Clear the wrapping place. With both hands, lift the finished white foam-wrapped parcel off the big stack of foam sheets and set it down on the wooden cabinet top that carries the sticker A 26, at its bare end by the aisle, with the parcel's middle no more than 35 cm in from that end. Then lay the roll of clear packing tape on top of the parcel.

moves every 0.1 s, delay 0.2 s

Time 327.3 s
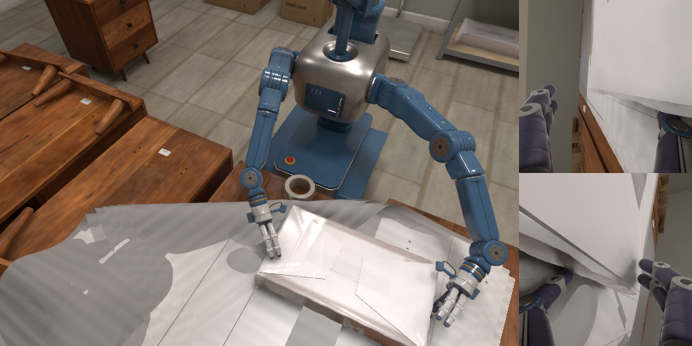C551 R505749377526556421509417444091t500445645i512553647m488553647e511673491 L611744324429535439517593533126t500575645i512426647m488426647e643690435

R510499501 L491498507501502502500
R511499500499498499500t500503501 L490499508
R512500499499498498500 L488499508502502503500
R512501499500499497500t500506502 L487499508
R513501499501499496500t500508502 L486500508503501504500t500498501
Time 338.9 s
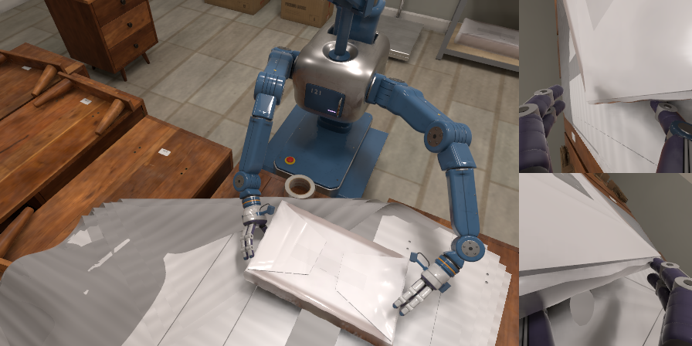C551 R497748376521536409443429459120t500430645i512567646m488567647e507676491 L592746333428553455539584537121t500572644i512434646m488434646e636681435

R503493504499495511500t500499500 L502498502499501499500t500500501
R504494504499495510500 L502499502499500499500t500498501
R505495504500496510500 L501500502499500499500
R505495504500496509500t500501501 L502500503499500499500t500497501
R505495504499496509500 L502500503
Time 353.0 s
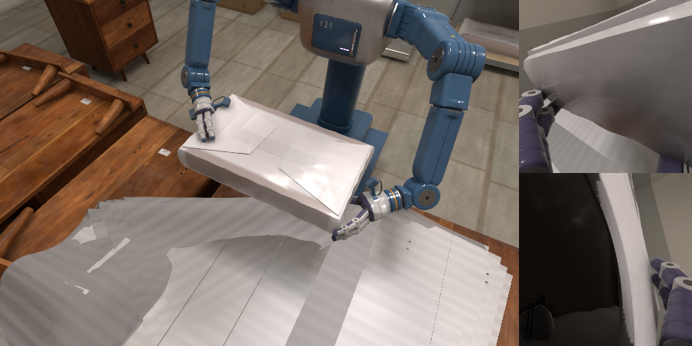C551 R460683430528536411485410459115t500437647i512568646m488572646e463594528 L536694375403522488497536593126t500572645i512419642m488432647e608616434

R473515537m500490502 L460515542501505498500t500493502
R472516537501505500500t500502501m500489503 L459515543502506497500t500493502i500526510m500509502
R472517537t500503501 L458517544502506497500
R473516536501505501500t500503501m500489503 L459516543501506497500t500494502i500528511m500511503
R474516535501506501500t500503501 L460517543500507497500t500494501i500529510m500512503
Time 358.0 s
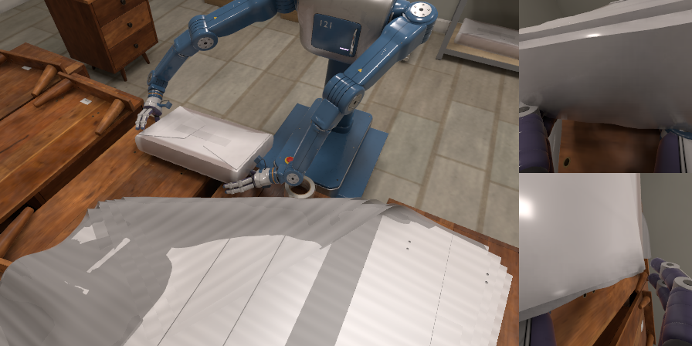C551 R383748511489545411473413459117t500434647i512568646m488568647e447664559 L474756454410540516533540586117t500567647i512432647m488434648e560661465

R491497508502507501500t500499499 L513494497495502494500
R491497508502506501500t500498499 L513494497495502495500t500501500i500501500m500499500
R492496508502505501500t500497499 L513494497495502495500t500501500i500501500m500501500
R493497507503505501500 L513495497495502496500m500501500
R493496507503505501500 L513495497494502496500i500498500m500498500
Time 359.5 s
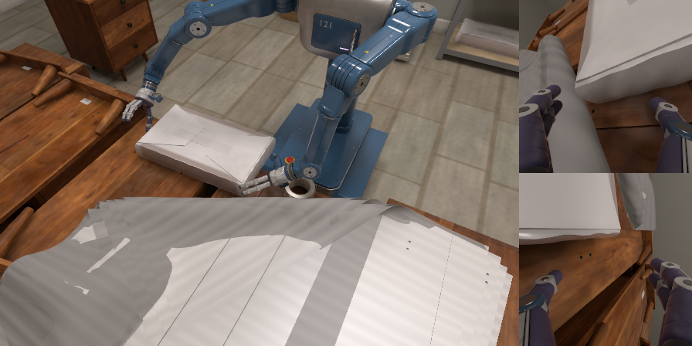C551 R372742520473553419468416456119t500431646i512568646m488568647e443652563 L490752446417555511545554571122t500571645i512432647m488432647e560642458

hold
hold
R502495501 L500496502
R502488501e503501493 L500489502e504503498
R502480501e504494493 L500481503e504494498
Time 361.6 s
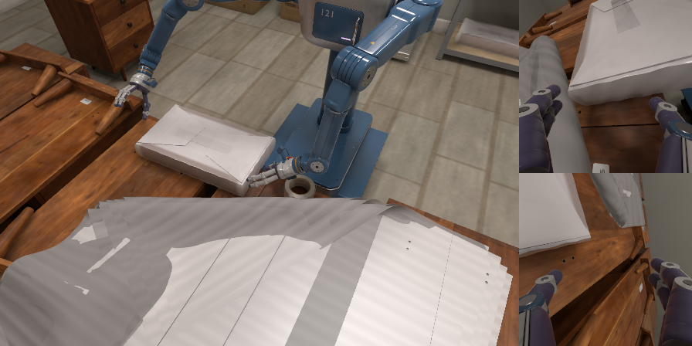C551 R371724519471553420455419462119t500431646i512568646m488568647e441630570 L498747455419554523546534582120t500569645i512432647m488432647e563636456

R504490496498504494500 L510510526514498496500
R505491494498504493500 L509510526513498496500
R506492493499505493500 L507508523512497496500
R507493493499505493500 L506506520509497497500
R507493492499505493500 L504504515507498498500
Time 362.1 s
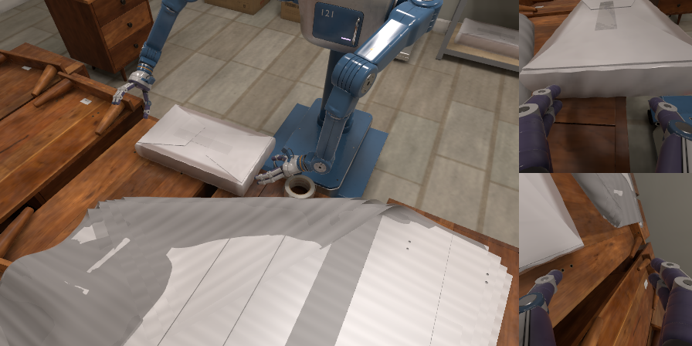C551 R373721516471553420443423469119t500431646i512568646m488568647e441625572 L504753467422553533545509589120t500569645i512432647m488432647e563642457

R508494492499505492500 L498501511504499500500
R509494492499505492500 L491499509502500501500
R509495493499505492500 L486498507501500503500
R509495494499505492500 L482498505501500503500
R509495495500505492500 L479498505502501504500
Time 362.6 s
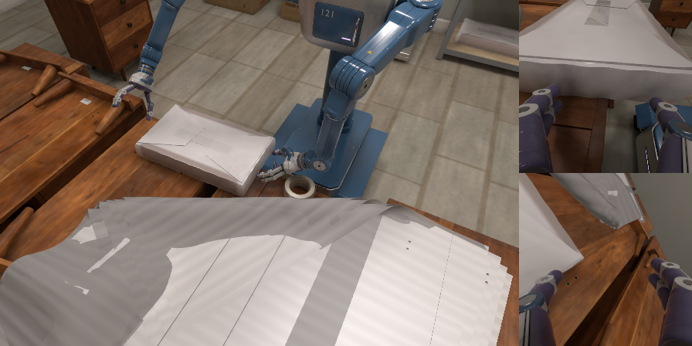C551 R376719510471555422431431477119t500431646i512568646m488568647e441622574 L503755473423552536542500591121t500569645i512432647m488432647e562645460

R509496497500505493500 L477498504502501506500
R509497499499505493500 L476498504503501507500t500498501
R508497500499505493500 L475498504503500507500
R508497500500504493500 L475498505503500507500t500497501
R508497500500504494500 L475497505503500507500t500496501
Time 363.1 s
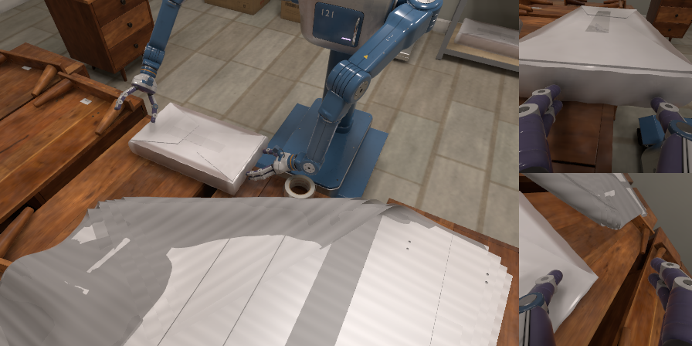C551 R380719507472557423421441485119t500431646i512568646m488568647e441620576 L492755475419543540544500590122t500571645i512432647m488432647e562653463

R508498500500504494500 L477496504503500507500t500495502
R508498501500504494500 L478496504502500506500
R508497500500503493500 L480497505502499504500t500494502i500500499
R508497500500503493500 L482496505501499503500
R508498500500502494500 L487496504501499503500t500493502
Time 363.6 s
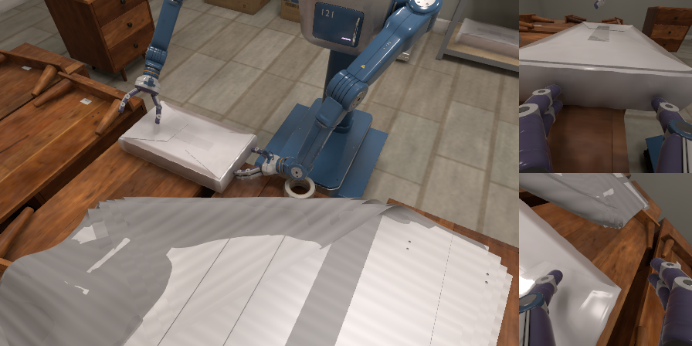C551 R384720505474560425413452491119t500431646i512568646m488568647e442618577 L480755477416532543546500589123t500572645i512432647m488432647e564664469

R508498500500502494500 L493495503t500492502
R508498500500502494500 L501495502500498500500i500500501
R507498500501503494500 L506496501t500493502
R507498500501502494500 L512496498499498498500t500495501
R507498500501502494500 L516496496498498497500t500501500
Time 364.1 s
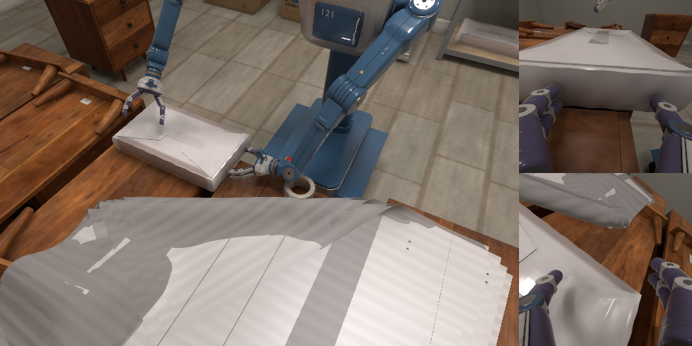C551 R388720503478562425408461495119t500431646i512568646m488568647e442617576 L476755477415530544546500589118t500567646i512432646m488432647e565668471

L512495497t500504499
L506496501t500505499
hold
Lt500502499
R501496503t500498500i500501500m500502500 L503496502500500499500
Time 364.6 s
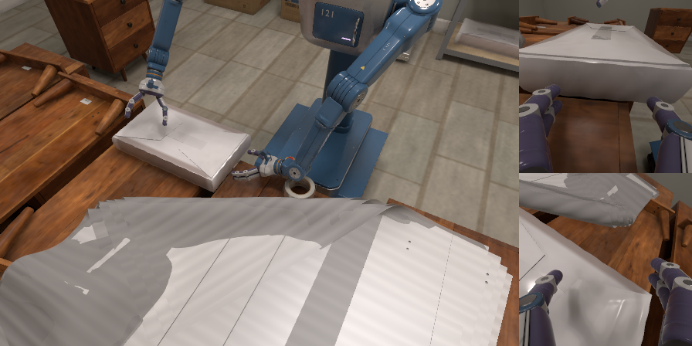C551 R390721502480564426406467496119t500431646i512568646m488568647e441617576 L480755475415533541544500590119t500568646i512432647m488432647e564663468

R503496502 L508495499499500498500
R506497501500499499500t500498500i500502500m500502500 L515493495498500496500
R508497500 L524490490497499494500
R510497499501499499500t500498500i500502501m500502500 L532487486497497492500
R512497498501499499500 L538483481497496491500
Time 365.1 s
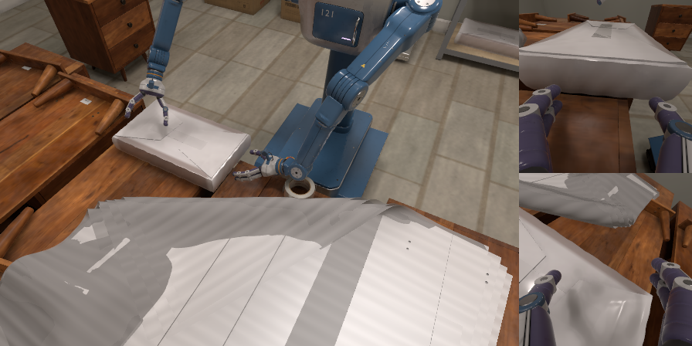C551 R391721501481564426406467495124t500429646i512570646m488570647e441617575 L486754472417539540543500590120t500569645i512432647m488432647e563655464

R514497498t500497500i500502500m500502500 L543480478496495491500
R516497496500498499500t500498500i500501500 L545479476496494491500
R518497496500498499500t500498500i500502500m500502500 L545479476497492492500
R521498496501498499500 L544480475497492493500
R524497495501498499500 L545480474497491493500
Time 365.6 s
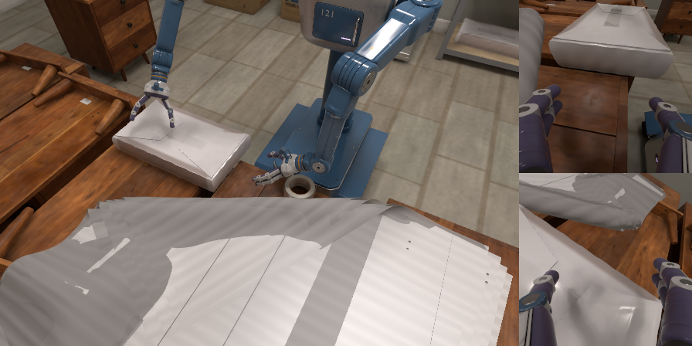C551 R398721498484565426405469493126t500426646i512572647m488573646e442616575 L505747460420553529535501594120t500569645i512432647m488432647e564634454

R526497494501497499500 L544481474498490493500
R528498494500497498500 L545482473498489493500
R530498494500497498500 L545485472499489494500
R532498494501497498500 L545489472499489494500
R535498493501497498500 L546492472499489494500
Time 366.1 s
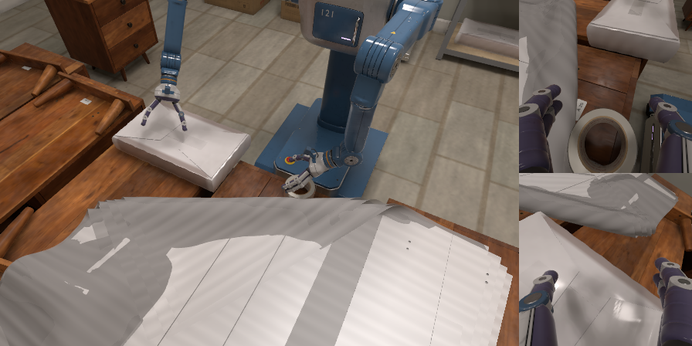C551 R412722492490566425405472488126t500425646i512574647m488574646e442614575 L530737443424564510515502599120t500569645i512432647m488432647e578618443

R537498492501497498500 L547493471499489494500
R539498492501497498500 L547495471499489494500
R540499492501497498500 L546496471500489494500
R543499492500496498500 L547497471500488494500
R544499491500496498500 L548498471500488494500
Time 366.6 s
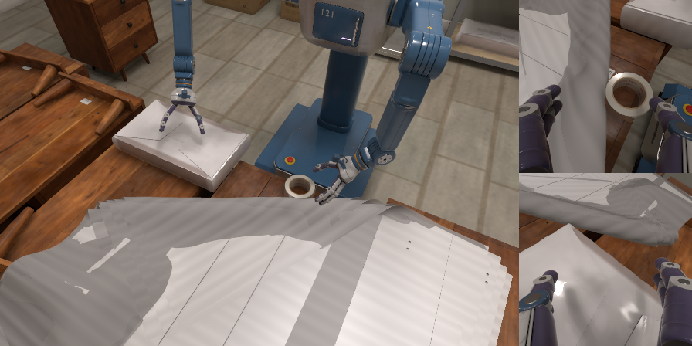C551 R430722486496567426405475482126t500425646i512574647m488574646e442610568 L550734428429570496498503600120t500569645i512432647m488432647e602611434

R546500491500496498500 L549499472500488494500
R546500490501497498500 L550501472500488494500
R545501490501497498500 L549504474500488495500
R546501490500496498500 L549507475500488495500
R546501490500496497500 L550509475501488495500
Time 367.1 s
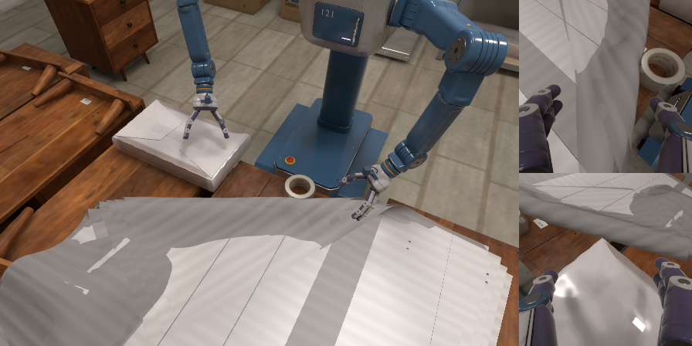C551 R452723479503568427405479476126t500425646i512574647m488574646e445606548 L574734412438577483478504597120t500569645i512432647m488432647e628610433

R545501490500496497500 L548511476501489495500
R545502490500496497500 L547513477501490495500
R544503491501495498500 L544515479501491496500
R541503490501495498500 L540517482500492496500
R540504490500496497500 L535518485500494497500
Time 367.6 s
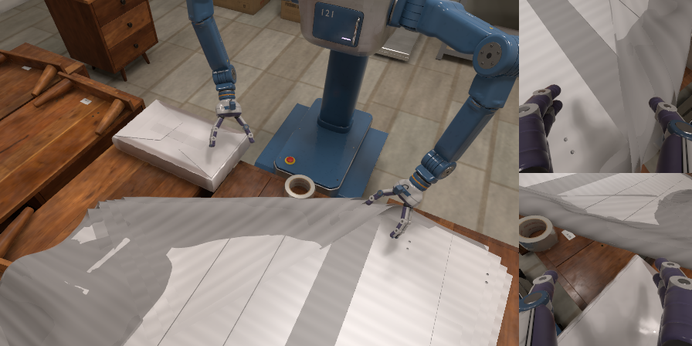C551 R478725472512569428406484469126t500425646i512574647m488574646e458605520 L600741396449581473459505591120t500569645i512432647m488432647e643616435

R539504490500496497500 L530519487500495497500
R538504491500496498500 L525520489501495498500
R536504491500496498500 L520519492501496498500
R534505492500496497500 L516518494500497499500
R531505492500496497500 L512515496499498499500
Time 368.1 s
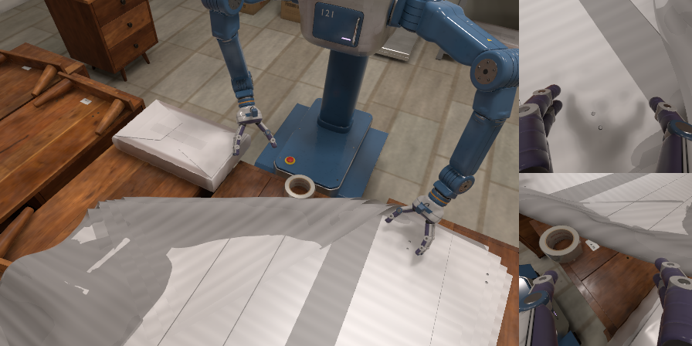C551 R497728465520569430408488462126t500425646i512574647m488574646e480607499 L614752388454584469451505587120t500569645i512432647m488432647e642626434

R528505492500496498500 L508513497
R526505493501496498500 L505510499500499499500
R525506494501496498500 L503508500
R522505494500496497500 L502506500
R520505495500497497500 L501505500
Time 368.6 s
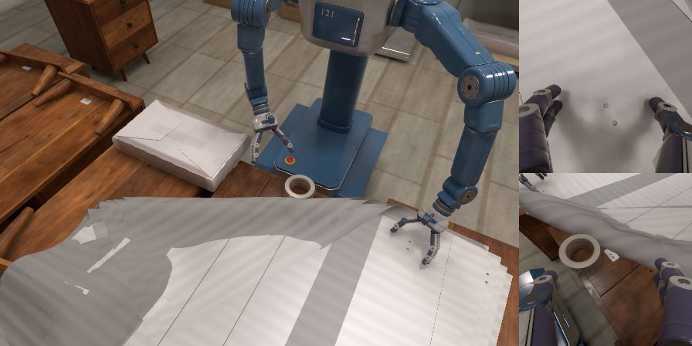C551 R512731461527569433411492456126t500425646i512574647m488574646e498610491 L618759386456584468449505586120t500569645i512432647m488432647e638634434

R517505495500497498500 L501502498
R516505495500497498500 L501500497
R514504496501497498500 L501499493
R512504496501497498500 L500499489t500498501
R510504497500497499500 L501499486m500500499
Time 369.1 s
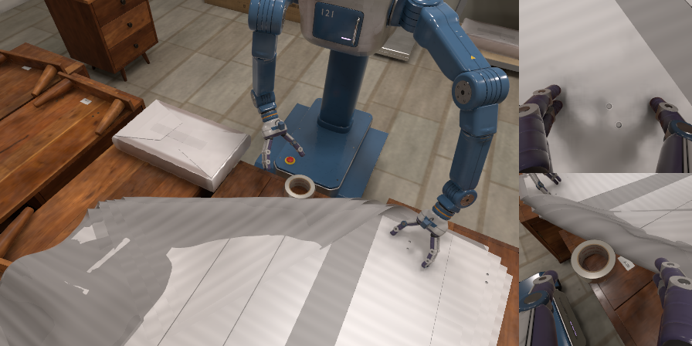C551 R520734457534568435413496451126t500425646i512574647m488574646e506613488 L618761384456584469449505586122t500571645i512432647m488432647e637636434

R509504498500497499500 L501499486
R508503498500498498500 L501499487t500497501
R506503498500498498500 L501498489
R505503499500498499500 L501499493
R504502500501498499500 L501498496t500497501
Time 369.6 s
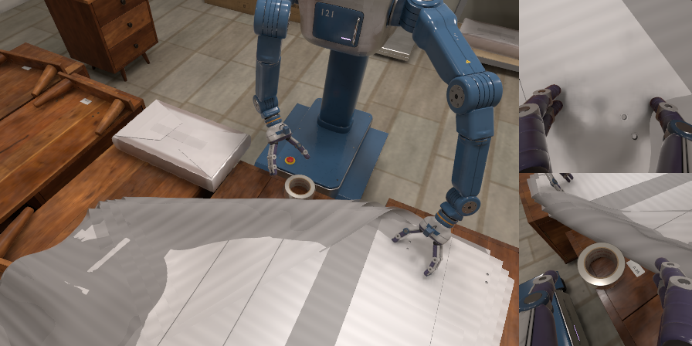C551 R524736455538567437415498447126t500425646i512574647m488574646e507616488 L618761376456584469449505586121t500570645i512432647m488432646e634640434

R504501500 L501493499t500497501
R503501499500499499500 L501487501499500500500t500497501
R503501500 L502477503t500499500
R502500501500499499500 L503468505498499501500t500501500
L505459506497499503500
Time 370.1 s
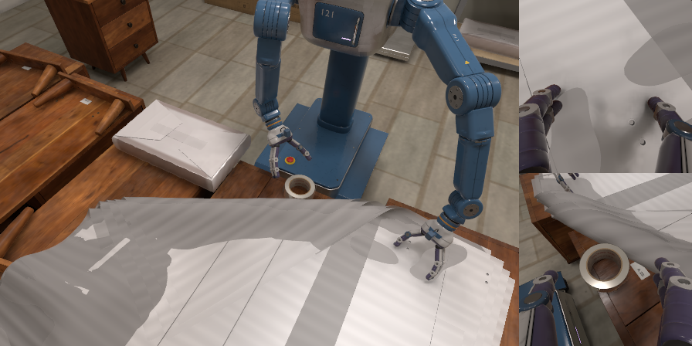C551 R525737454540567438416499445126t500425646i512574647m488574646e507617488 L618756375456584468449505586118t500567646i512432647m488432646e636636434

L508456508497498504500
R502499501 L510458509497498504500
L510464510497498504500
L509472509498498503500
L507481507499499502500
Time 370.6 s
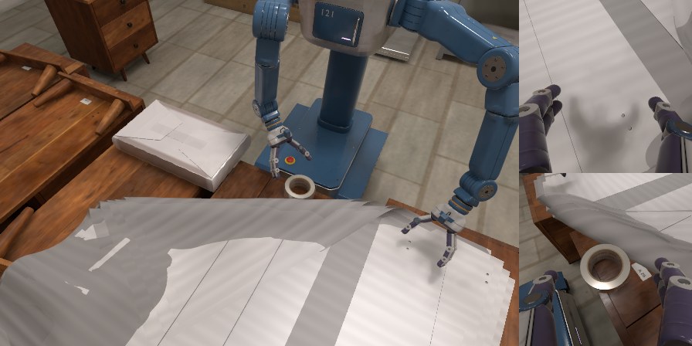C551 R525738455541567438417500444126t500425646i512574647m488574646e507617488 L621736377452579463446507584120t500569646i512432647m488432646e655618439

L505489504499500501500
hold
hold
hold
hold
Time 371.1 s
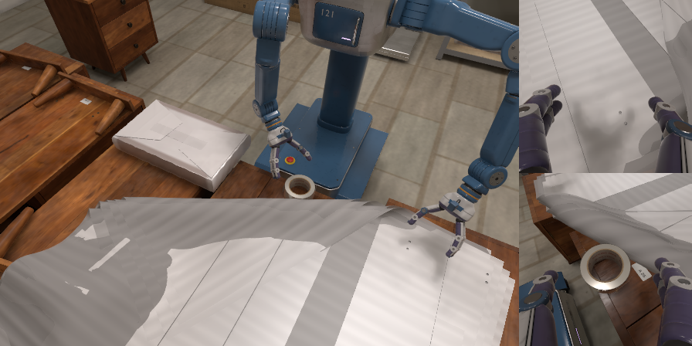C551 R525738455541567438417500444126t500425646i512574647m488574646e507617488 L623732379450577461445507583120t500569646i512432647m488432646e662616444

hold
R502499502 L503497502
L504497502
hold
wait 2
R503505501499501499500
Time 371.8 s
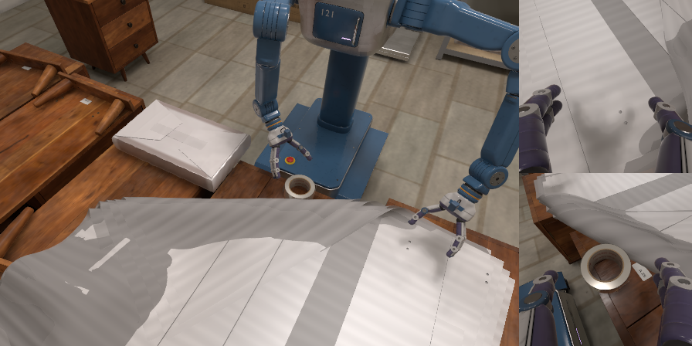C551 R526738455541567438417500444126t500425646i512574647m488574646e507617488 L623732379450577461445507583120t500569646i512432647m488432646e662616444

R505511500498502499500
R506518498497504498500
R508521497496505498500
R509523495495506497500
R509522493496506497500
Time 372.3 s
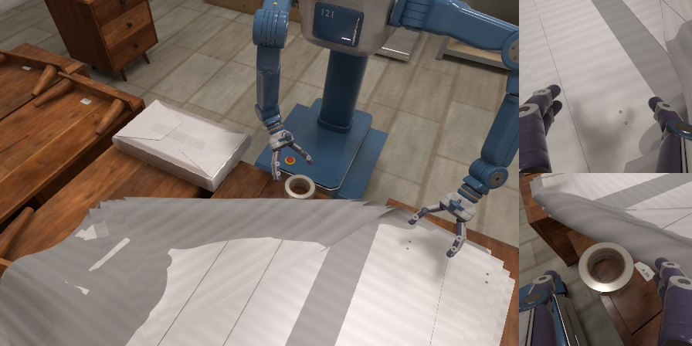C551 R528746453539563433414500450126t500425646i512574647m488574646e506626487 L623732379450577461445507584120t500569646i512432647m488432646e662616444

R508519492496505498500
R509517492497504498500
R508515493498503499500
R507512493
R506509494499501500500
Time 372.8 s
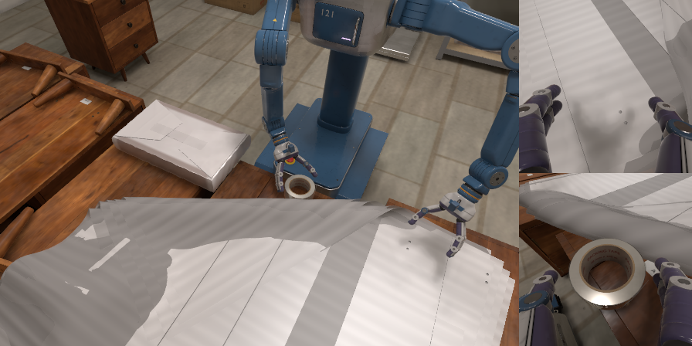C551 R532755448536558427410500456126t500425646i512574647m488574646e508640488 L623732379450577461445507583120t500569646i512432647m488432646e662616444

R505507495t500502500i500499500m500499500
R504506497t500504501i500497501m500496501
R503503497t500502500i500498500m500498500
Rt500504501i500497501m500496501
Rt500499500i500501500m500501500
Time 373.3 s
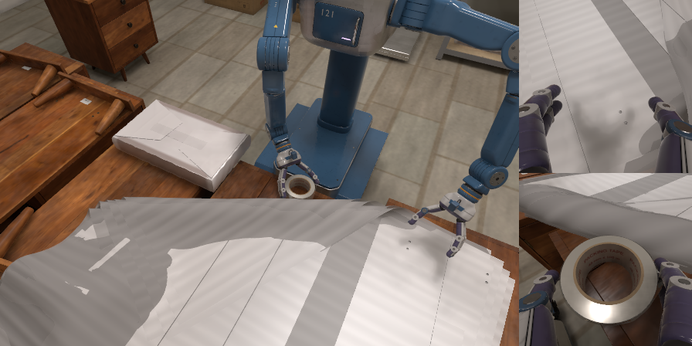C551 R533759446535557426410500457126t500428646i512572647m488571647e509644489 L623732379450577461445507583120t500569646i512432647m488432646e662616444

R501499501t500499499i500501499m500501499
Rt500510499i500490499m500489499
hold
Rt500511500i500489500m500488500
Rt500507500i500489500m500495500
Rt500496500i500495500m500493501
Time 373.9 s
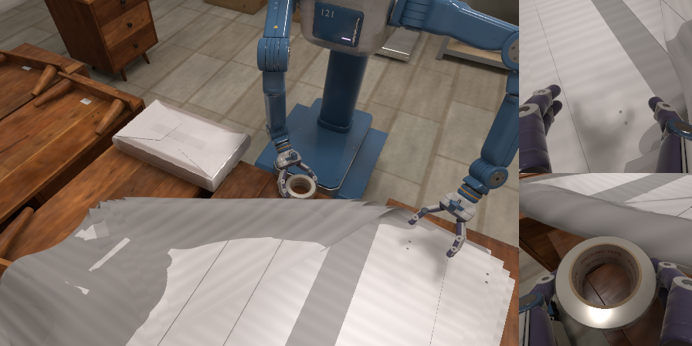C551 R533759445535558426410500457110t500435645i512563646m488563646e509644489 L623732379450577461445507584120t500569646i512432647m488432646e662616444

Ri500499500
Rm500493501
Rm500494500
hold
Rm500494500
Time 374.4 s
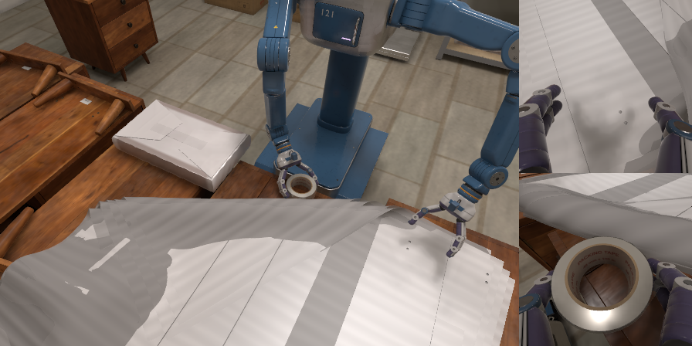C551 R533759445535558426410500457113t500430645i512561646m488559646e509644489 L623732379450577461445507584120t500569646i512432647m488432646e662616444

Rt500509502i500496501m500496501
Rt500516503i500491502m500491502
Rt500522503i500486502m500486502
Rt500521503m500484502
Ri500486501
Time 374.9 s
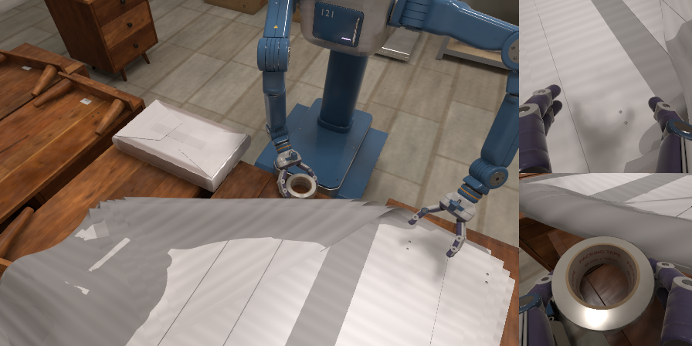C551 R533759445535558426410500457109t500434645i512560647m488561646e509644489 L623732379450577461445507583120t500569646i512432647m488432646e662616444

hold
hold
hold
hold
hold
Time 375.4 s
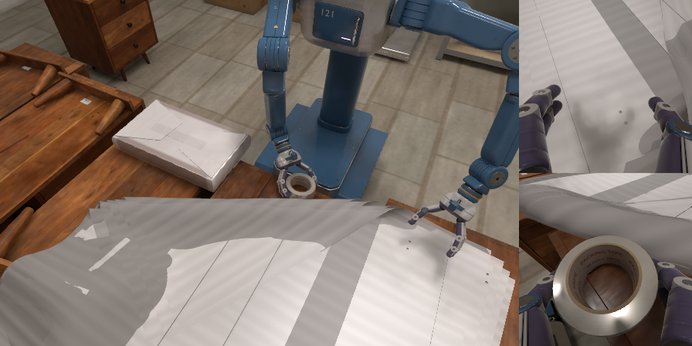C551 R533759445536557426410500457109t500435645i512560647m488564646e509644489 L623732379450577461445507583120t500569646i512432647m488432646e662616444

hold
R500494502
R499488504
R497480504
R495475505
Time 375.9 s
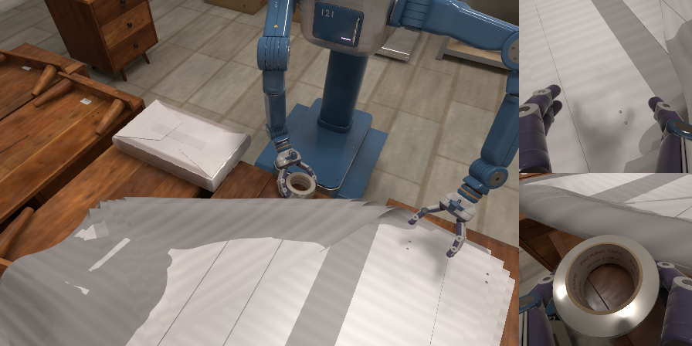C551 R533756446535558426410500457109t500435645i512560647m488564646e509642489 L623732378450577461445507584120t500569646i512432647m488432646e662616444

R492473506
R490474507
R490478506
R493485505
R497492503
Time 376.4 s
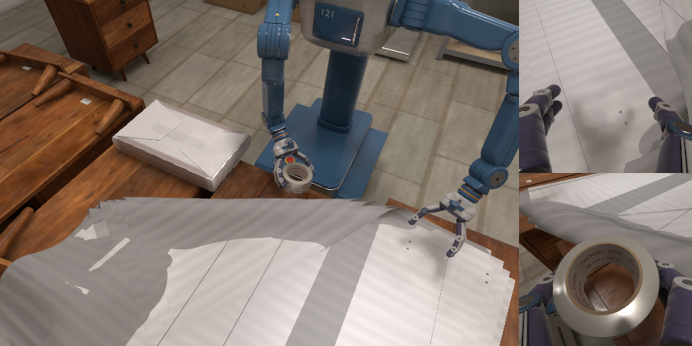C551 R528744449535558426410500457109t500435645i512560647m488564646e509630487 L623732379450577461445507583120t500569646i512432647m488432646e662616444

hold
R501498501
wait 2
R497494503
R492489506
R485483509
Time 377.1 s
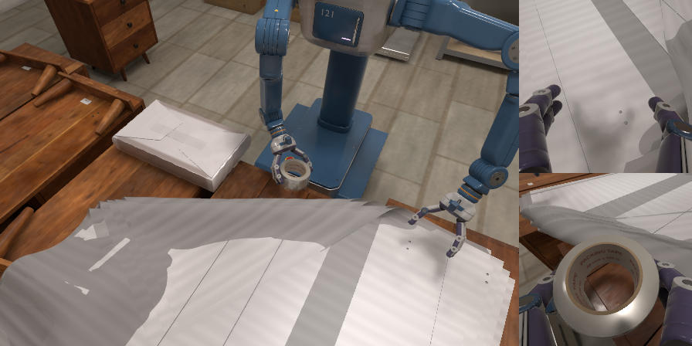C551 R527743449535558426410500457109t500435645i512560647m488564646e508628487 L623732379450577461445507584120t500569646i512432647m488432646e662616444

R480481512
R471478515
R465478518500501499500
R458480520500502499500
R455483521500502499500
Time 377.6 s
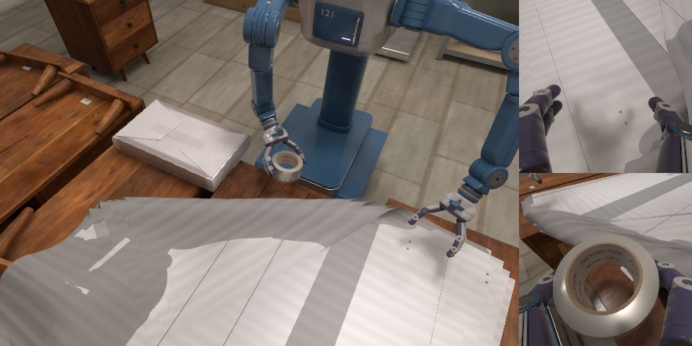C551 R514733456535557426410500457109t500435645i512560647m488564646e493619491 L623732378450577461445507584120t500569646i512432647m488432646e662616444

R453485521500503500500
R452488522500504500500
R451490522501504499500
R450492522501504499500
R448494522501505499500
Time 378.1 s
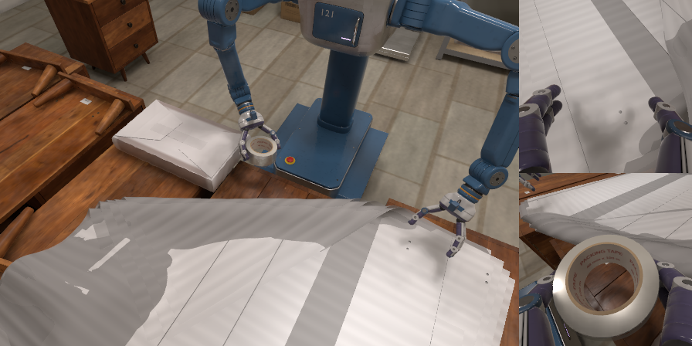C551 R490727468532557425408502462109t500435645i512560647m488564646e462613513 L623732379450577461445507584120t500569646i512432647m488432646e662616444

R449495522501505499500
R449496523501505499500
R449497523501506500500
R449498523501506500500
R450499522500505499500
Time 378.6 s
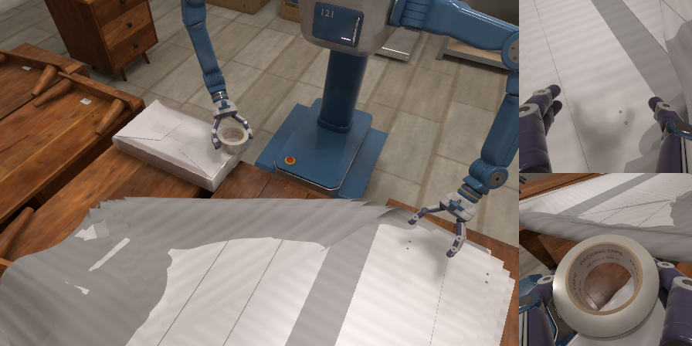C551 R465725479527557423405504470109t500435645i512560647m488564646e445612545 L623732379450577461445507584120t500569646i512432647m488432646e662616444

R452500522501505499500
R455500522501505499500
R458500521501505500500
R461502520501504500500
R464503518501504500500
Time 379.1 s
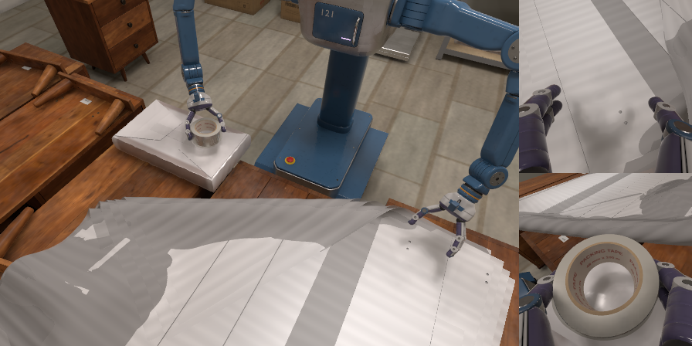C551 R440726490521558421403506478109t500435645i512560647m488564646e441616565 L623732379450577461445507584120t500569646i512432647m488432646e662616444

R467504516500504499500
R471505514500503499500
R475506513501502500500
R477508512
R480510511500502500500
